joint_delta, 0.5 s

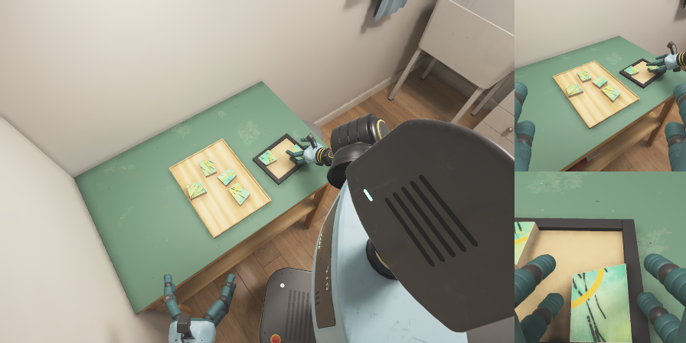R joints -45 1 41 88 104 -12 11, 170 -565 41, 63 -49 -60, -61 -79 1, 69, tips 19 -43 131, 19 43 131, -19 40 131, -19 -41 131. L joints -6 44 -9 137 93 -58 44, 352 54 389, 17 -93 -34, -98 -17 0, 112, tips 19 66 131, 19 -66 131, -19 -66 131, -19 66 131. Torso joints 860. Base. Camera 212 131 1047, 9 -49 -87, -99 -17 -1

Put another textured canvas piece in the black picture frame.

R454530468537485538568501t500499500i500501500m500503500r500498500 Li500500500 B500500500
